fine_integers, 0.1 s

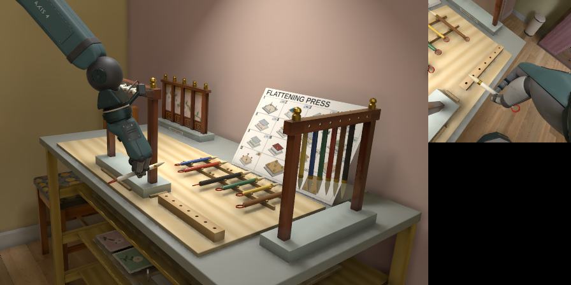R 566 408 129, -38 28 -88, 91 -8 -41, 0, tips 15 36 124, 16 56 125, 6 45 62. Base. Camera 1279 -151 462, -63 73 -28, 75 66 5
56587,40750,12914,-20093,-17431,1458,0,1542,3601,12410,1613,5605,12543,611,4511,6231,0,0,0

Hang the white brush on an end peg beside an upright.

55337,41100,13845,-18646,-20218,844,0,1644,4844,12023,1829,4495,12122,608,4508,6211,5,0,5
